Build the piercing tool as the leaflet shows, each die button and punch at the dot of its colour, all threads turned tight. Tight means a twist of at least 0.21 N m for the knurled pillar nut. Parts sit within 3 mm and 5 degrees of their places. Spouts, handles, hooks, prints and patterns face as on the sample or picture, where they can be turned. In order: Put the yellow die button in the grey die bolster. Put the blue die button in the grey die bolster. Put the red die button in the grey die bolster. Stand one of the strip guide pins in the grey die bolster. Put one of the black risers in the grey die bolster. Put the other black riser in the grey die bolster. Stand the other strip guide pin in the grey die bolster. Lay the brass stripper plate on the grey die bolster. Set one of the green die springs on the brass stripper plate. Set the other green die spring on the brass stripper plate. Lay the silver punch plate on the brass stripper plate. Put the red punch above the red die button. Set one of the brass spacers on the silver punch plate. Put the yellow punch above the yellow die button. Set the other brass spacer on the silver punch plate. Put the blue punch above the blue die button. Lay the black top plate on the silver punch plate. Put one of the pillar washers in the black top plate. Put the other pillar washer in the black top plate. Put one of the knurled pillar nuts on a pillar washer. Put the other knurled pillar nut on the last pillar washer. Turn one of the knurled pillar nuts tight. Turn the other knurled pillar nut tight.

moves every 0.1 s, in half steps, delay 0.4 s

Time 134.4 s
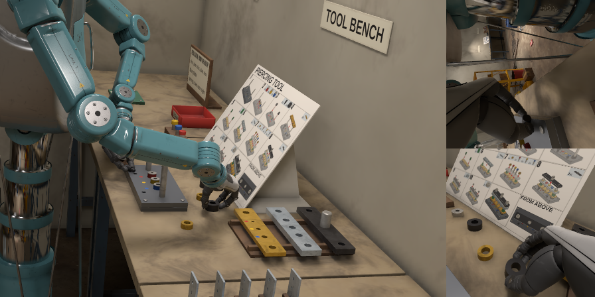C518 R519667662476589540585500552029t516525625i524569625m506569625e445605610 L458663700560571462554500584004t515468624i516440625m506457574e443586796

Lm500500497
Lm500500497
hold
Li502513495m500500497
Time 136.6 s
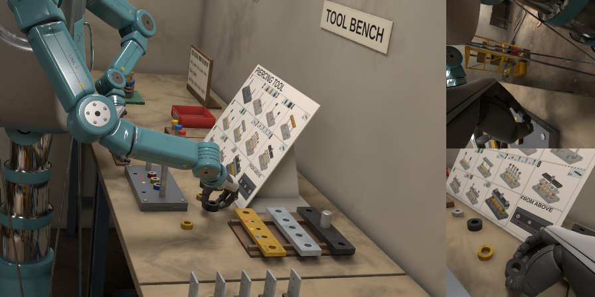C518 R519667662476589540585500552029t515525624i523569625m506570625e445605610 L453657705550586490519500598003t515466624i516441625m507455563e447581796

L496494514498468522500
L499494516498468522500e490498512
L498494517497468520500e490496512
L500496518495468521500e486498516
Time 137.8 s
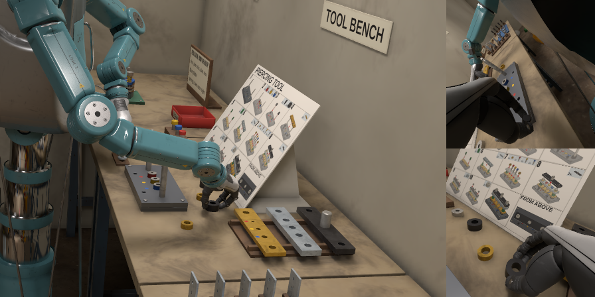C518 R519667662476588540585500552029t515525624i523569625m506570625e445605610 L450655715506600503451501587003t515466624i516441625m507455563e438582804

L512504519485470515500
L515506519484468513500
L514506518484468513500
L513508516481468512500e475498513
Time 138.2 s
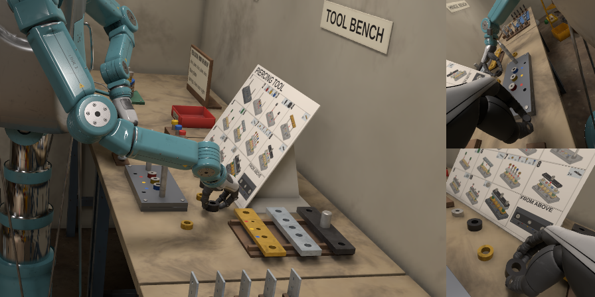C518 R519667662476588540585500552029t515525624i523569625m506570625e445605610 L451655719494600493431501573003t515466624i516441625m507455563e432582808

Rt502514497m500495499 L515508515481468512500e474500511
L515508515482470509500
L515508515481470508500
L513508511480468509500
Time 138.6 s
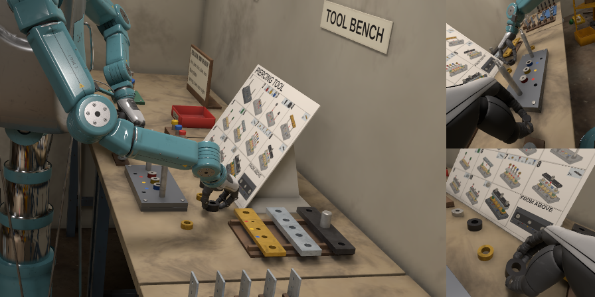C518 R519667662476588540585500552029t515525624i523569625m506570625e445605610 L453656723487597479416500555003t515466624i516441625m507455563e425582812

L515510510480468506500
L515510510480468504500
L515510510480468504500
L515510510480468504500
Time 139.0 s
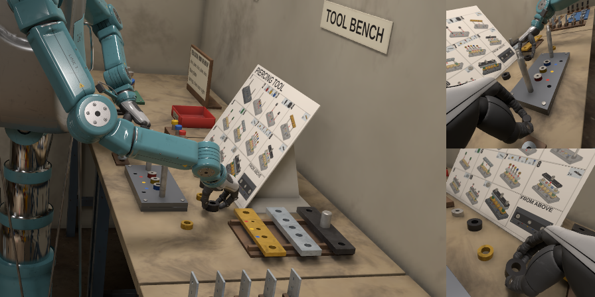C518 R519667662476588540585500552029t515525624i523569625m506569625e445605610 L456658725487592462406501534003t515466624i516441625m507455563e419583814

L514510509479468502500
L513510507479468500500
L514512506480470497500
L518512504481472499500e458530477
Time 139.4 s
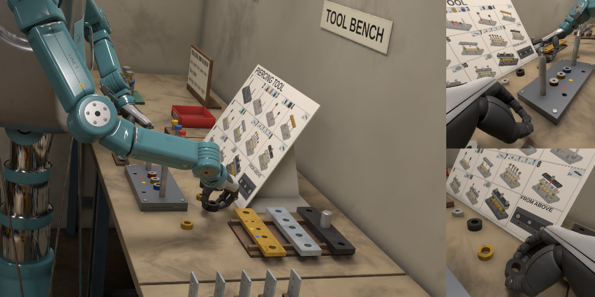C518 R519667662476588540585500552029t515525624i523569625m506569625e445605610 L460659727494584446401500511003t515466624i516441625m507455563e410586814

L521512505486478499500e473526478
L521512505490484498500
L513508502
hold
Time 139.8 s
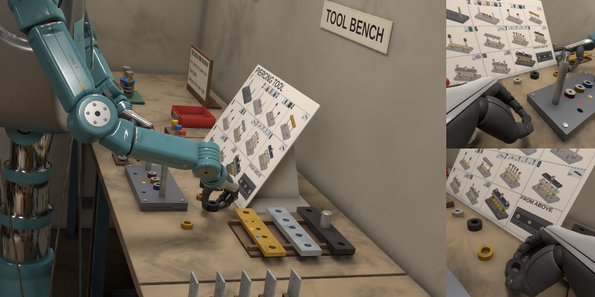C518 R519667662476588540585500552029t515525624i523569625m506569625e445605610 L463661728508575434401501488003t515466624i516441625m507455563e400593811

hold
hold
L500504500498500496500
L501510502496500493500
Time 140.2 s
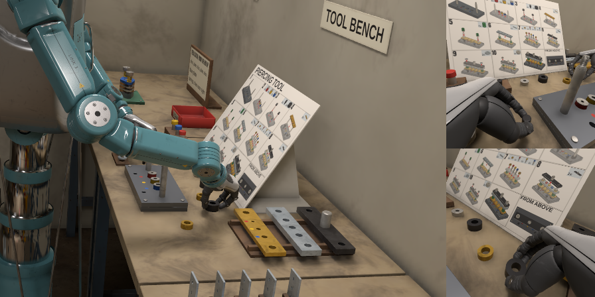C518 R519667662476589540585500552029t515525624i523569625m506569625e445605610 L467663729515571431402500479003t515466624i516441625m507455563e395597807

L499514503
L499516503
L500510500
hold
hold
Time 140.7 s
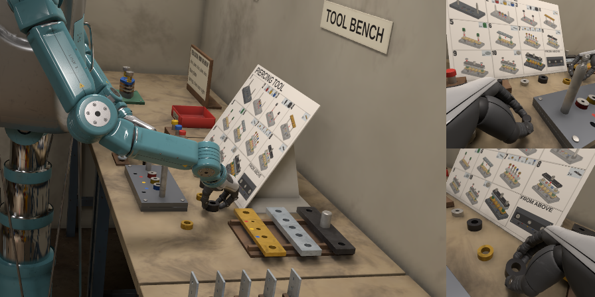C518 R519667662476588540585500552029t515525624i523569625m506569625e445605610 L467664729517569430402503479003t515466624i516441625m507455563e393598805

Lt501493498i501506498
Lt501500500i500501500
L500500500t500501500i500499500
Lt500502500i500499500
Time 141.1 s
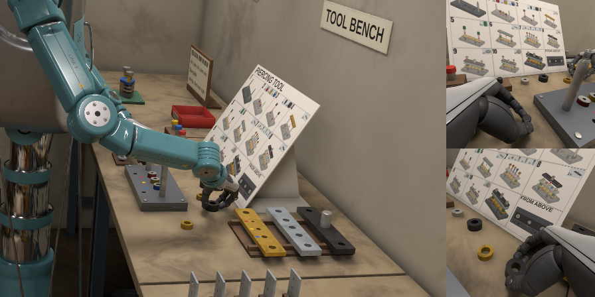C518 R519667662476589540585500552029t515525624i523569625m506569625e445605610 L467666729517569430402503479003t515466624i516441625m507455563e392600804

Lt500502500i500498500
Lt500503500i500498500
Lt500506500i500493500m500500502
Lt499505500m500501507
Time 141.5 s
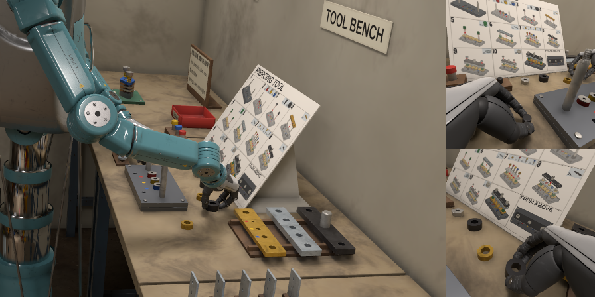C518 R519667662476589540585500552029t515525624i523569625m506569625e445605610 L467666729517569430402503479005t516468624i516440625m507455563e392600804

Lt499504500m500500505
Lm500500506
Lt500501500m500500505
Lm500501504
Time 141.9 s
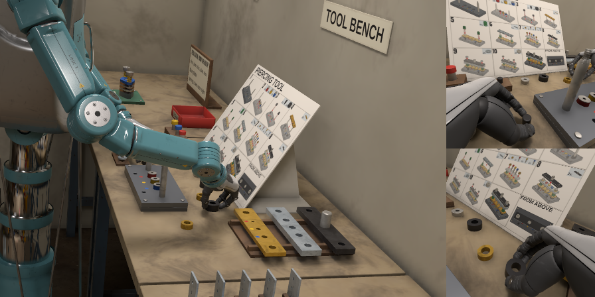C518 R519667662476589540585500552029t515525624i523569625m506569625e445605610 L467666729517569430402503479010t516471624i516436625m507455563e392600804

Lm500500503
Li499500500
L500492504
L497474511
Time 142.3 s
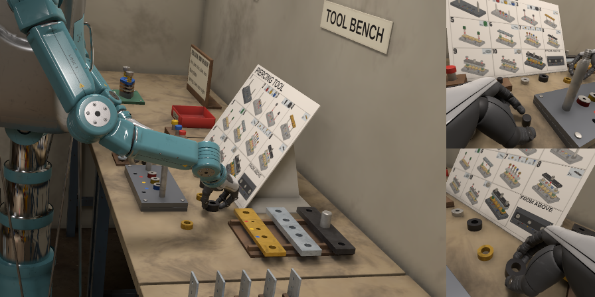C518 R519667662476589540585500552029t515525624i523569625m506569625e445605610 L467666729517569430402503479016t515475624i516432625m507456571e392600804

L497464515503500501500t500506500i500494500
L498466513504502500500t500512500i500488500
L501470506511506499500t500517500i500484500
L502478499522512499500t500516500i500485500
